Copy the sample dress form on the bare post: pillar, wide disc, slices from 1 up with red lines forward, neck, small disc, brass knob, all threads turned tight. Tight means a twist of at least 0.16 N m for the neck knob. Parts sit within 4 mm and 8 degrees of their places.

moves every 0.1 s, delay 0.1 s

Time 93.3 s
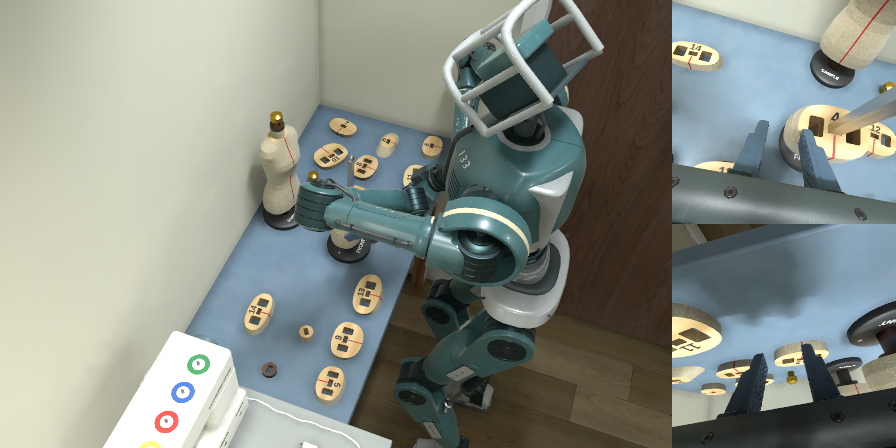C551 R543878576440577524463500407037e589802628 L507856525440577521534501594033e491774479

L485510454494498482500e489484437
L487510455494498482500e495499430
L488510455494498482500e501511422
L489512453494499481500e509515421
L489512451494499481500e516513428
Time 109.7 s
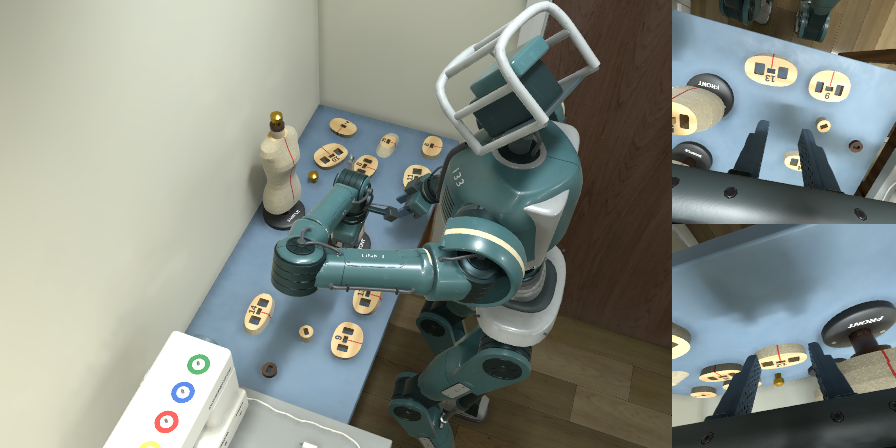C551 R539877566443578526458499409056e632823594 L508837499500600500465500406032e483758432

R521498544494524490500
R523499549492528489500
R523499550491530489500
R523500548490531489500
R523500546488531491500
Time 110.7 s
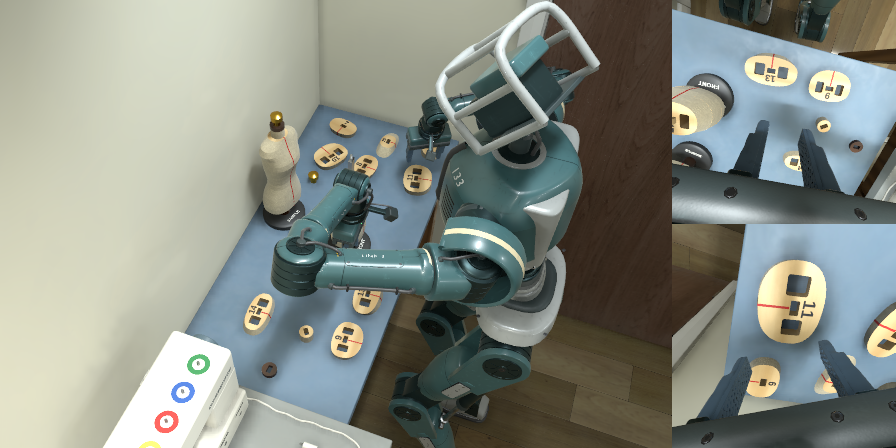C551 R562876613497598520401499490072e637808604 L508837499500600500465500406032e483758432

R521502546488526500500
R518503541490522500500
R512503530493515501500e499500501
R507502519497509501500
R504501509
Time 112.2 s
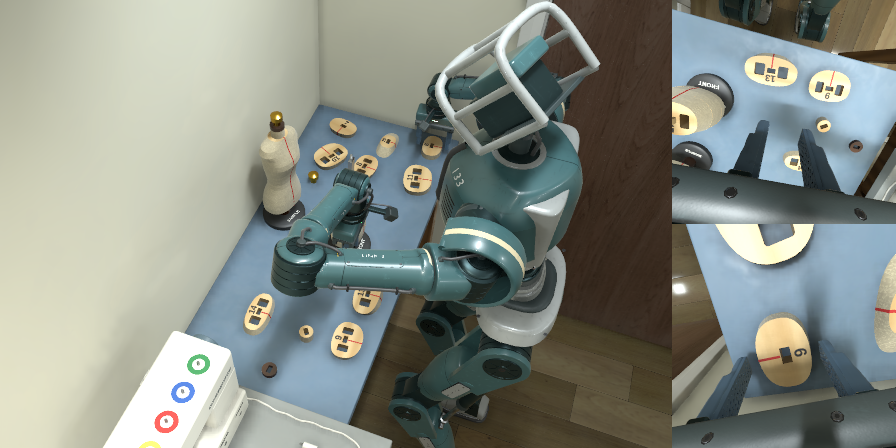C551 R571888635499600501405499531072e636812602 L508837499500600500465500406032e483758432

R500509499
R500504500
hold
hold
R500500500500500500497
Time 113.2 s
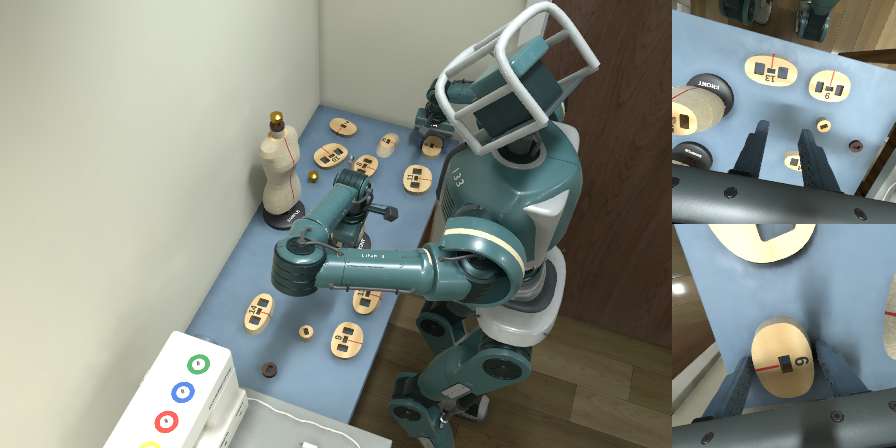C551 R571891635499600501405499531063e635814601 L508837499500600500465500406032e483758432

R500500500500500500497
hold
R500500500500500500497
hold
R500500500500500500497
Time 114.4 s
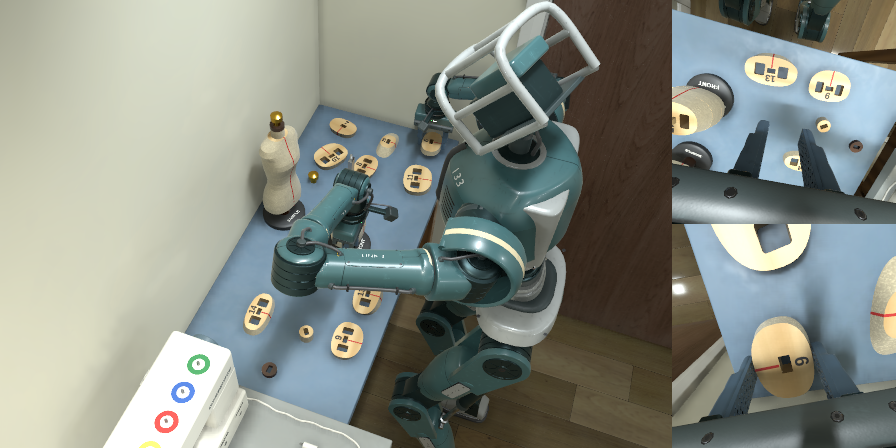C551 R569885634499600501405499531057e635812602 L508837499500600500465500406032e483758432

R465468483
R459468482499501500500
R457468484
R457468485
R456467485
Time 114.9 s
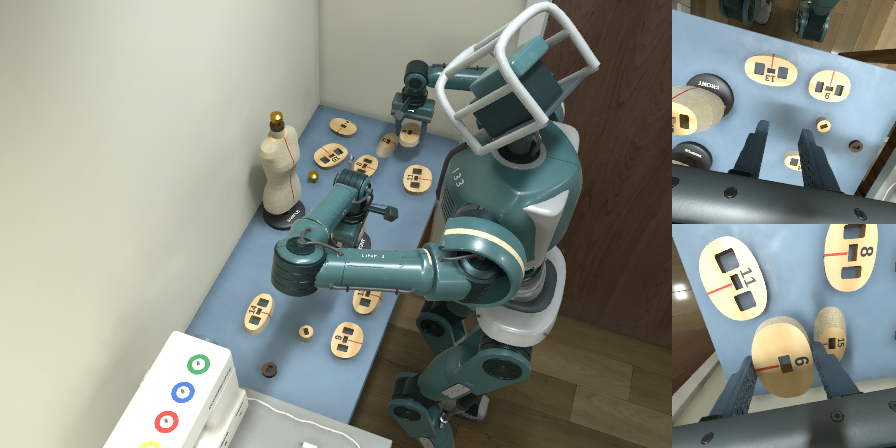C551 R550868626499600501405499532057e626811608 L508837499500600500465500406032e483758432

R456467485
R457466485
R457466485500501500500e455496508
R458465485e457484512
R459463486e458478512
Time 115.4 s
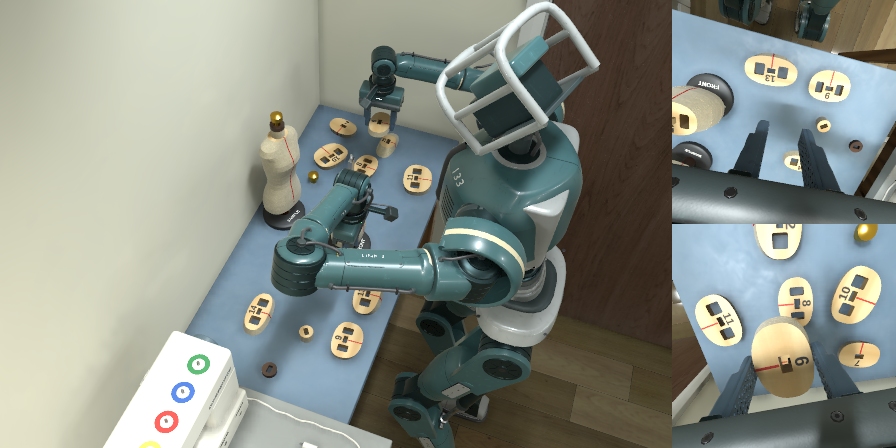C551 R528851618500600500405500532057e603813612 L508837499500600500465500406032e483758432

R461463484e458477508
R462462483e459475506
R463461482500501501500e460472504
R465460481e461471501
R467459480e462468499
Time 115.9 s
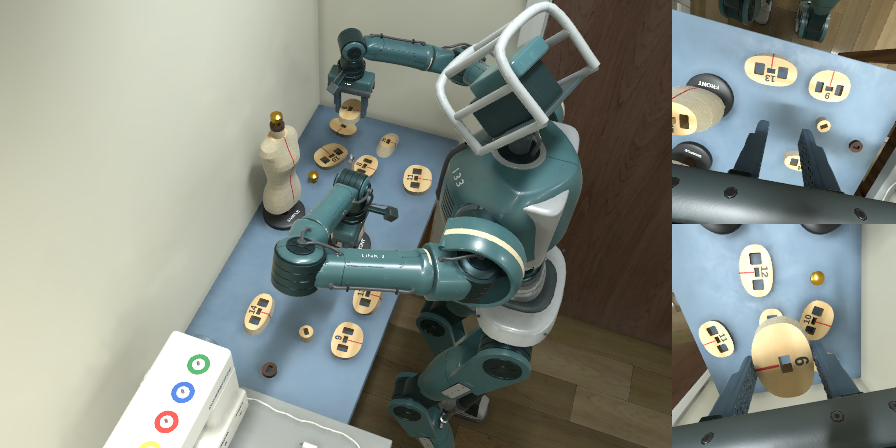C551 R508831610500600500406500534057e581801616 L508837499500600500465500406032e483758432

R469459478e464466497
R471458476500501500500e467463495
R475458472e470461493
R479458469e475459492
R485460465e478460491
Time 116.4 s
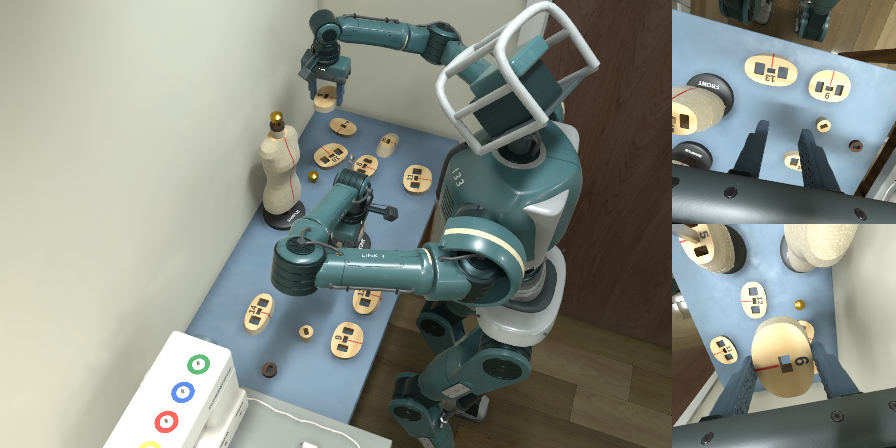C551 R493810597500600500406500534057e563782614 L508837499500600500465500406032e483758432

R490462462500501501500e482461490 Le500500499
R498469457e489463491
R506474453e492463491
R515485451e497468493
R521494451499501500500e501472495
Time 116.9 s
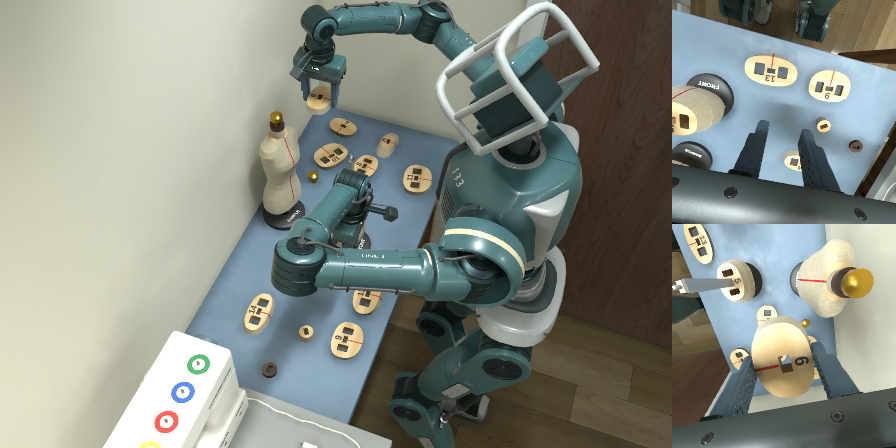C551 R492793575499600500406499535057e555762609 L508837499500600500465500406032e483758432

R525505453e500483496
R527511455
R526515461
R523515468
R518514476
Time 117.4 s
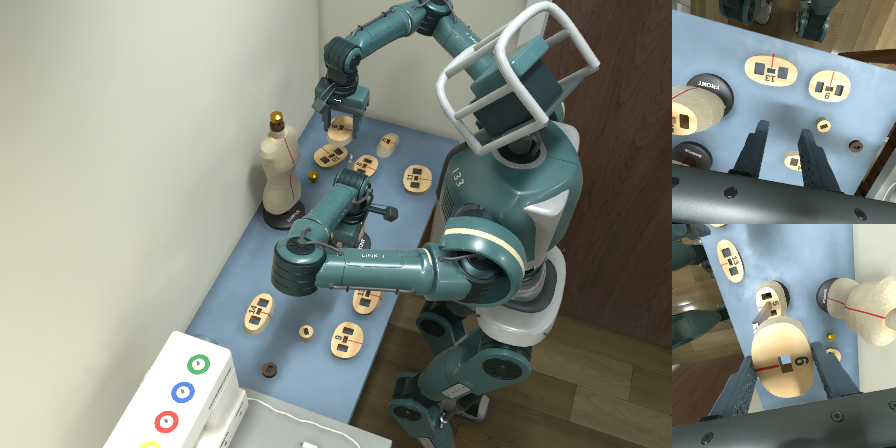C551 R504797552499600500407499536057e554755607 L508837499500600500465500406032e483758432

R514513483
R508514491
R503513496
R500508499
R500503500
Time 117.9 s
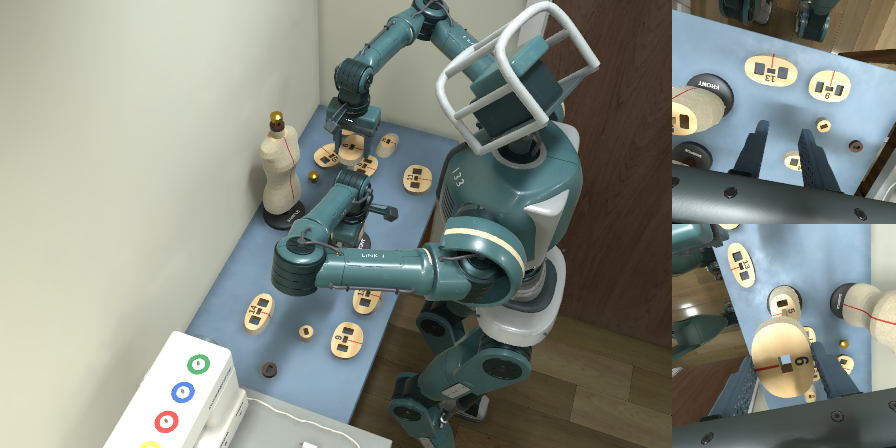C551 R509804545500600500407500536057e552758607 L508837499500600500465500406032e483758432

hold
hold
R500501500500501500496
R499503501501501500508
R500508501
R500511500
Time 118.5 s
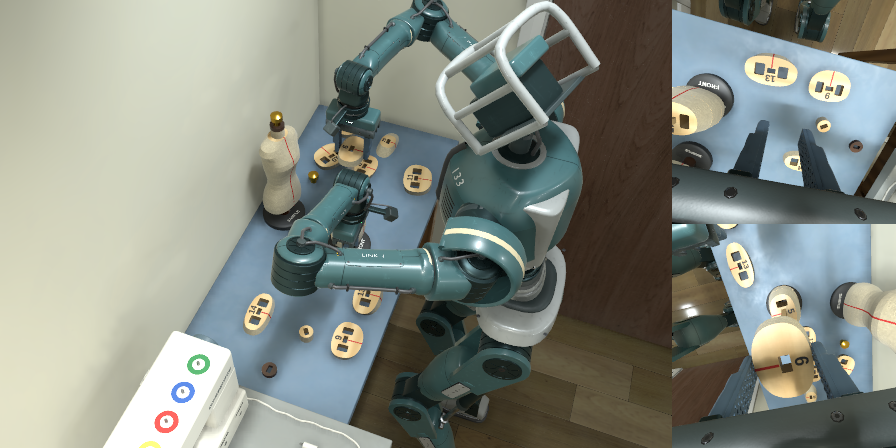C551 R509805546500600500407499537057e552758607 L508837499500600500465500406032e483758432

R500513500
R500513500499500501500
R500515500496500502500
R500516500491500504500
R500515499481500507500e529518521
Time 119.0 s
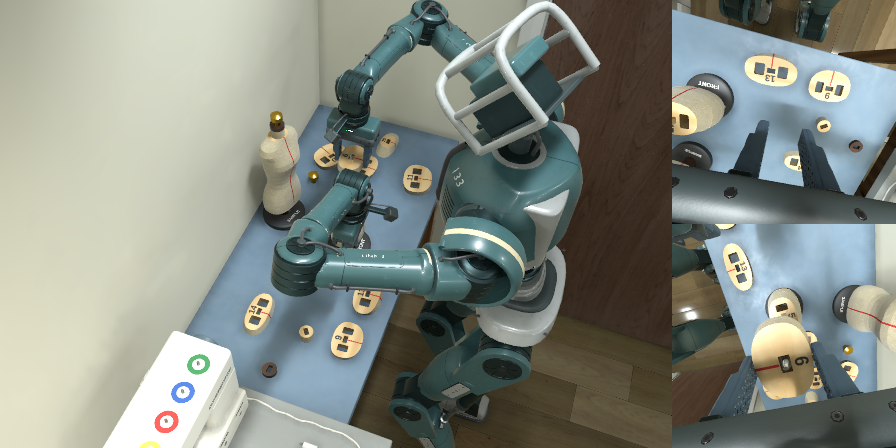C551 R509812546498600497407499537057e553762608 L508837499500600500465500406032e483758432

R500514499473500510500
R500514498470500511500
R499514497469500511500
R499513497468499511500
R499513497470499511500
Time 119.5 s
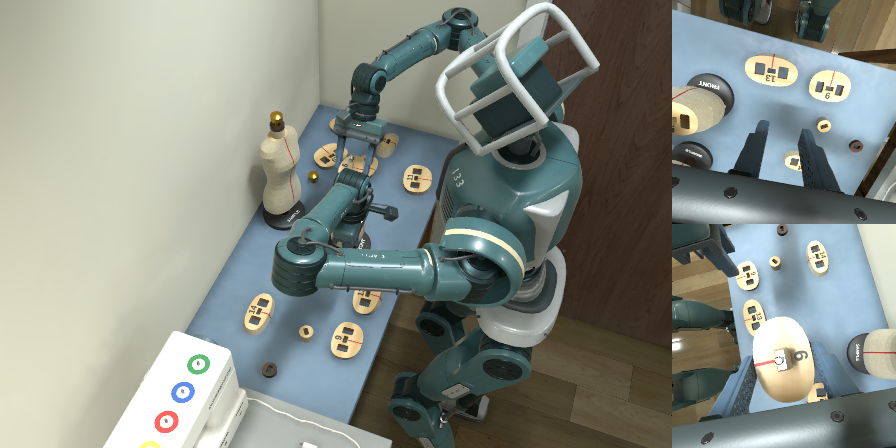C551 R509820545480585451407500537058e574776620 L508837499500600500465500406032e483758432

R499518497477500509500
R499524497485501506500
R499533497494500502500
R499542497501500500500
R499547498503500499500e491513495
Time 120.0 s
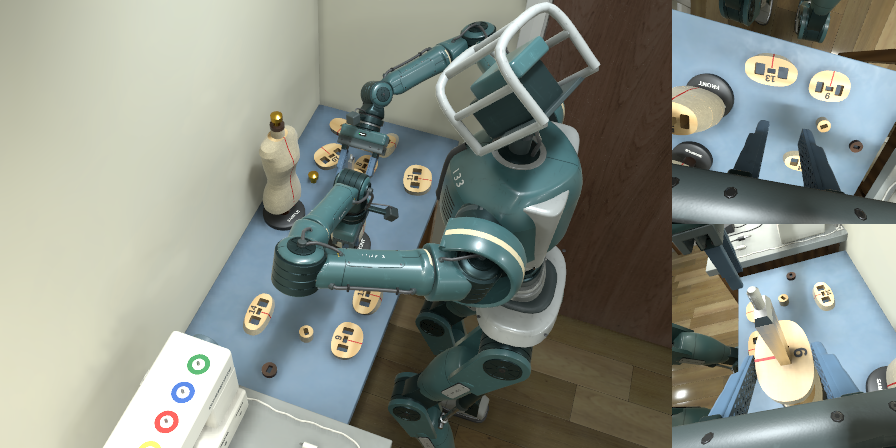C551 R508832546471565429407500537057e588787622 L508837499500600500465500406032e483758432

R499546498
R499539498
R499532498
R499523498
R499516498
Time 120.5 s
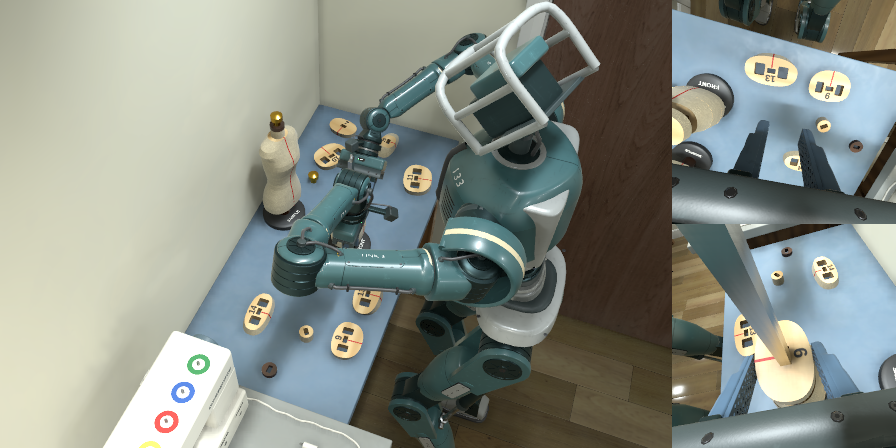C551 R508852546472567431407499537057e586794620 L508837499500600500465500406032e483758432

R499508498
hold
hold
R500500500500500500500
hold
hold
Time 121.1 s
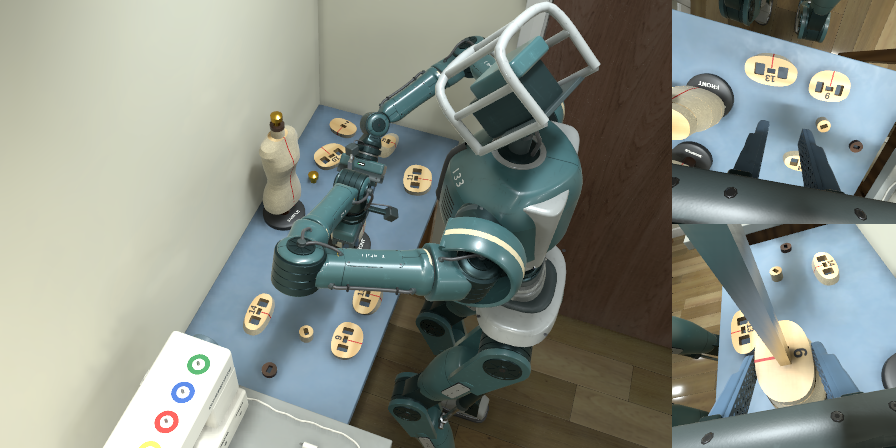C551 R508855546471566431407499538058e586796619 L508837499500600500465500406032e483758432

hold
R499500500500500500514
hold
R500500500
hold
R501499501
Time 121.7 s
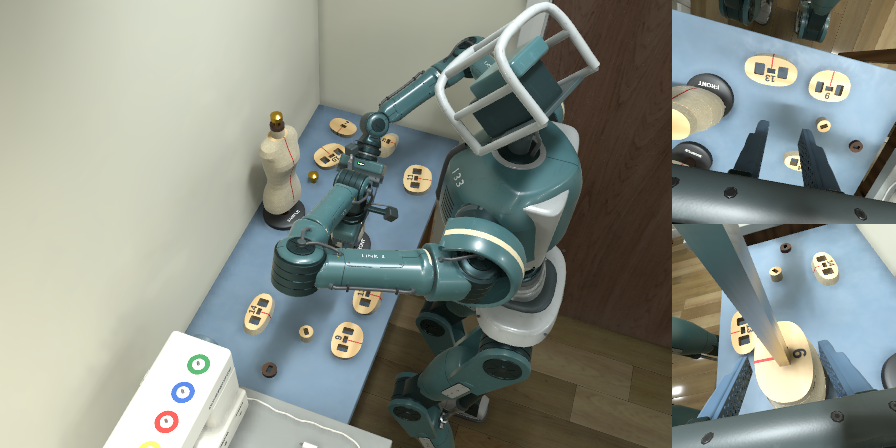C551 R508855546471566431407499538071e586796619 L508837499500600500465500406032e483758432

R502495505
R504489512501499499500
R507481521
R508481531503496499500
R504493542507491498500
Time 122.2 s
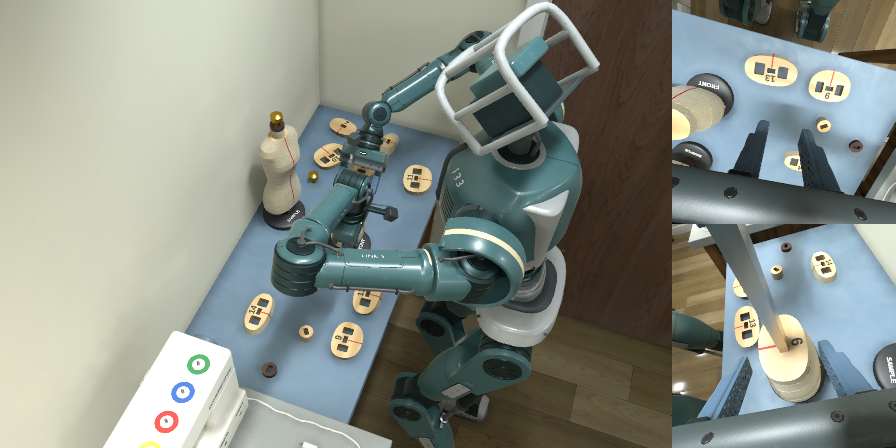C551 R510849552473567431407500537071e589793621 L508837499500600500465500406032e483758432

R499506551511485497500
R497514558514481496500
R497517561517478497500
R497518562519476498500e475496496
R497519562520475500500e475494496
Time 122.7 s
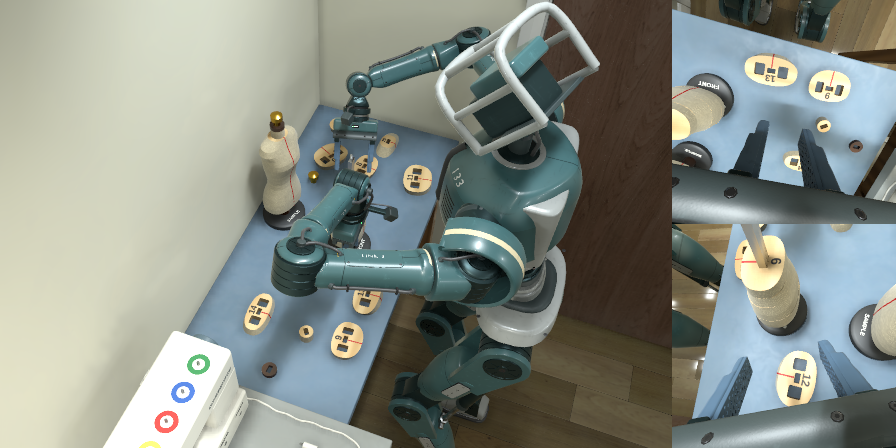C551 R510853580495583444400499507071e586790621 L508837499500600500465500406032e483758432

R496519562521474502500
R496520562521474504500
R495520562521474506500
R495520563520474507500
R495519563519474509500
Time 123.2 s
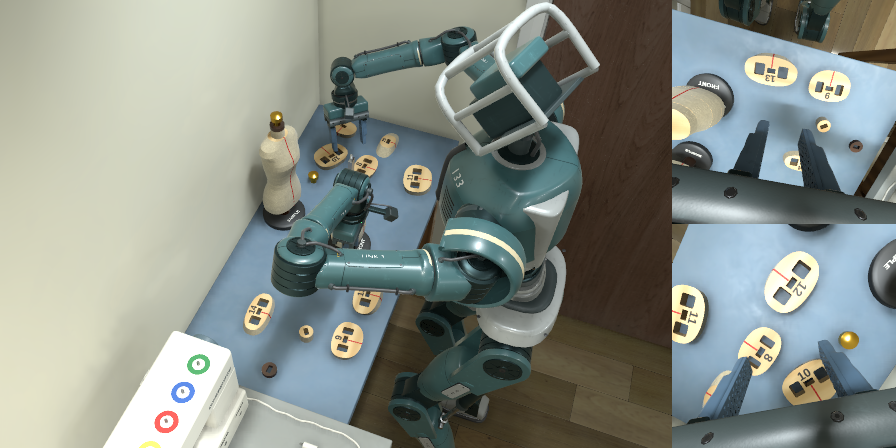C551 R509863612508597478408499462071e577789619 L508837499500600500465500406032e483758432

R495520562518475510500
R495520562516476511500e505502500
R494519560514477512500e504503500
R495518555511480511500
R496516547509485509500
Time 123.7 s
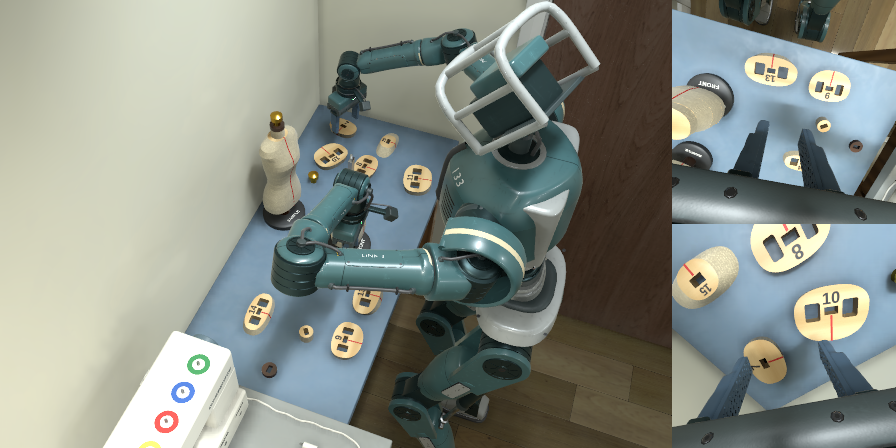C551 R507872643492600506431499427071e577790619 L508837499500600500465500406032e483758432

R496511532506490507500
R497507519504494505500
R499504508
hold
hold
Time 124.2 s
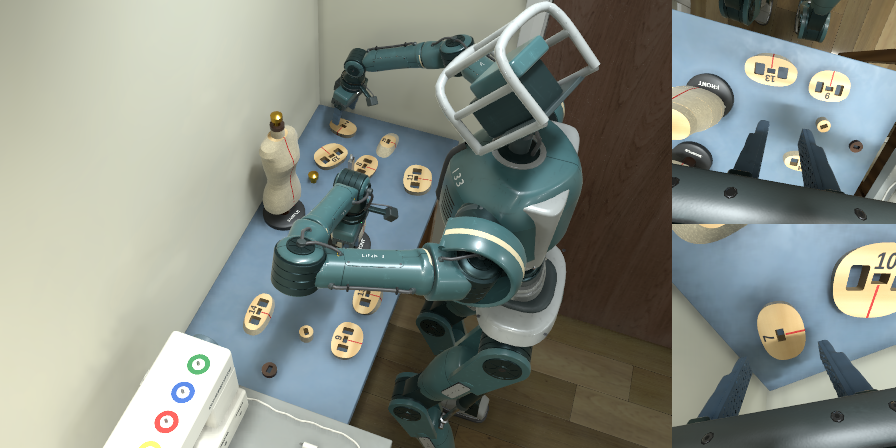C551 R506877655483598512441500419071e577794617 L508837499500600500465500406032e483758432

R499507501
R499515501
R499522500500500501500
R499524500
R499523500
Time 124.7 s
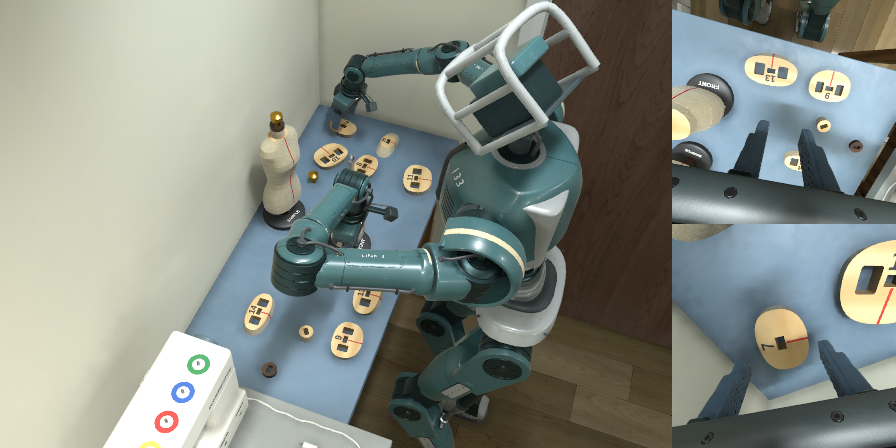C551 R506883656482598512441500419071e575797616 L508837499500600500465500406032e483758432

R500519500
R500513501
R500508500
R500504500
R500502500500500500497
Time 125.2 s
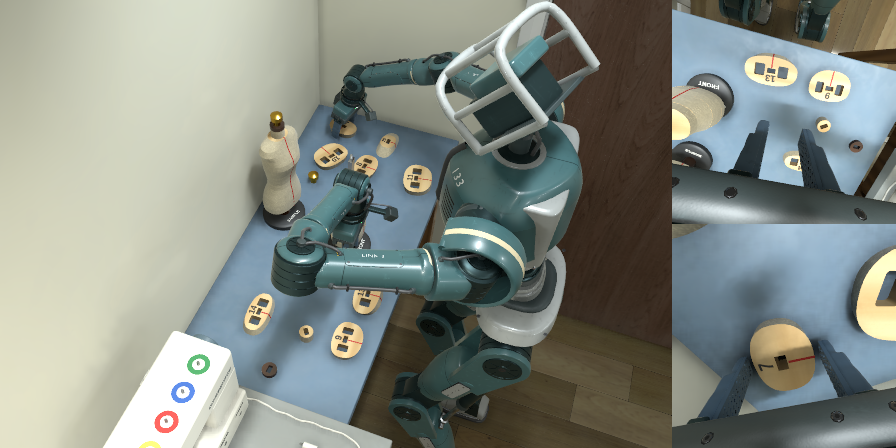C551 R505891656482598512441499419071e570802612 L508837499500600500465500406032e483758432

hold
R500500500500500500497
R500500500500500500497
hold
R500500500500500500497
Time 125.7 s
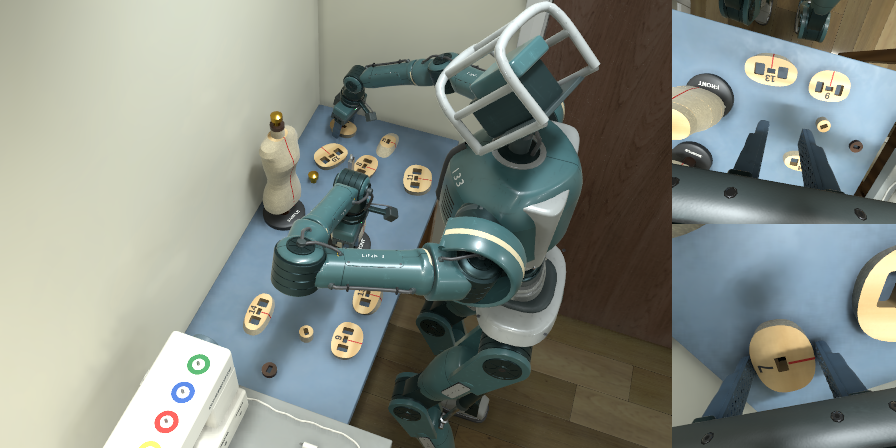C551 R505891656482598512441499419065e570802611 L508837499500600500465500406032e483758432

hold
R500500500500500500497
hold
R500500500500500500497
hold
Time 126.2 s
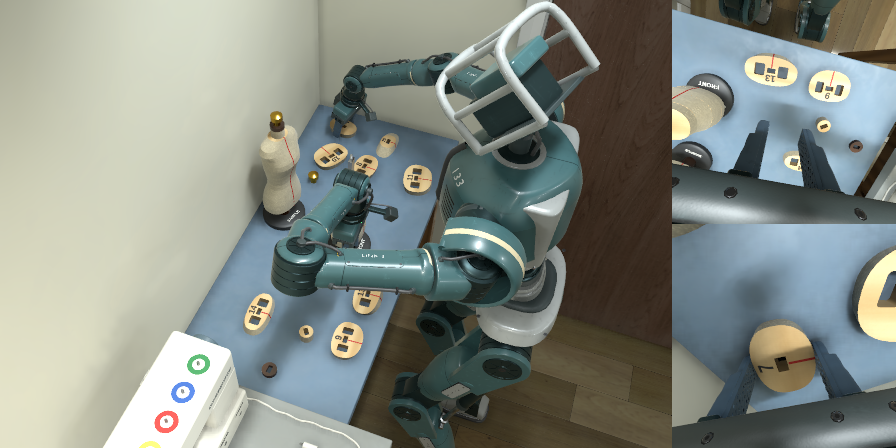C551 R505891656482598512441499419058e570802611 L508837499500600500465500406032e483758432

R500500500500500500497
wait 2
R500499500
R500493500
R500485499500500500497
R497473493500498500500
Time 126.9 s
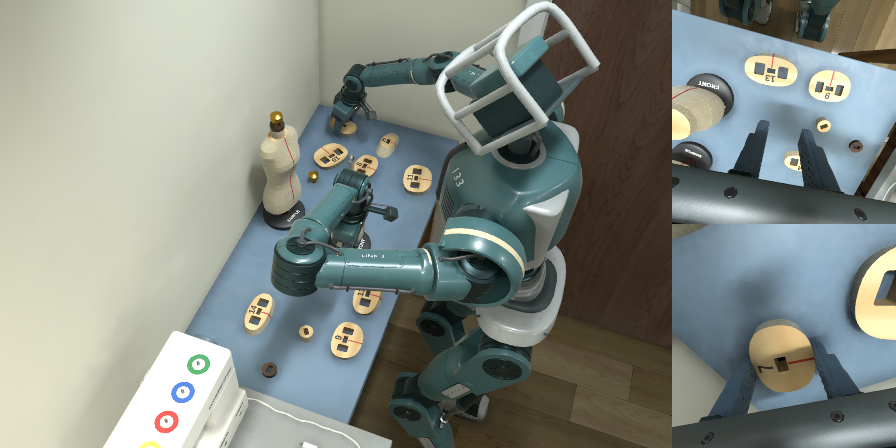C551 R505889656482598512441499419058e571802612 L508837499500600500465500406032e483758432

R494463486500494500500e516475516
R491455476500485500500e518472516
R491452468499477500500e517474514
R492452462499472500500
R493453459499469500500
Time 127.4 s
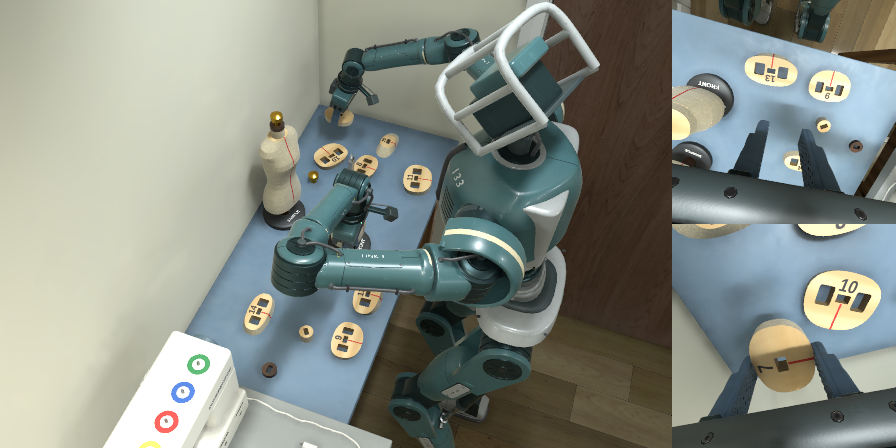C551 R502868645479598508462499407057e579790619 L508837499500600500465500406032e483758432

R494454458500467500500
R496455457500466499500
R497456456500465499500
R498456455499464500500
R499457455499463500500
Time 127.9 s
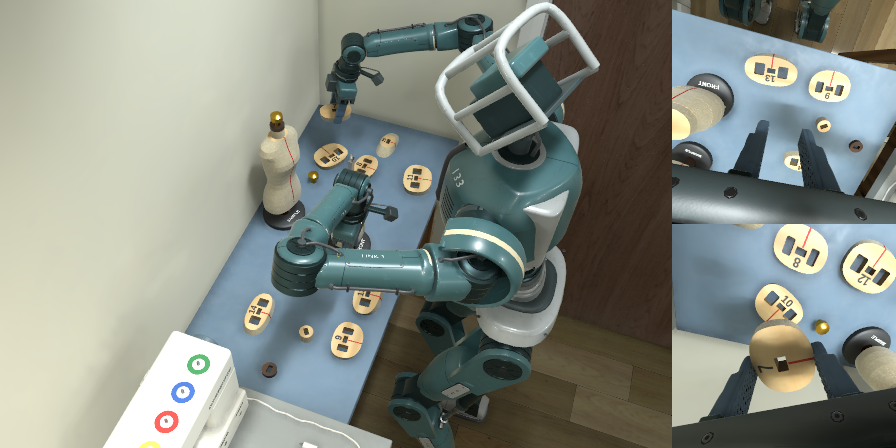C551 R499845623479598496521501402057e585782622 L508837499500600500465500406032e483758432

R500458454499464499500e495486500
R501458452499465499500
R502459452499466500500
R503461452499468500500
R504462451500470500500
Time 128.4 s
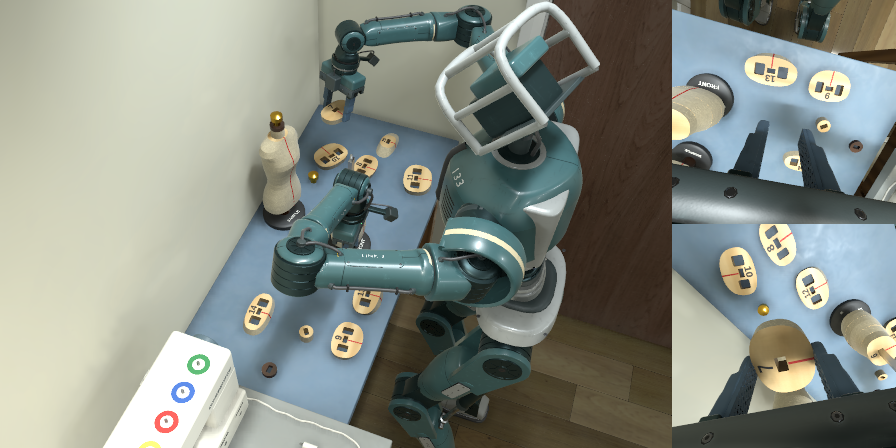C551 R500823599485598484574500433057e582776622 L508837499500600500465500406032e483758432

R505463450500473500500
R506464450500478500500e480485493
R507466448499488500500
R509469447
R510475449
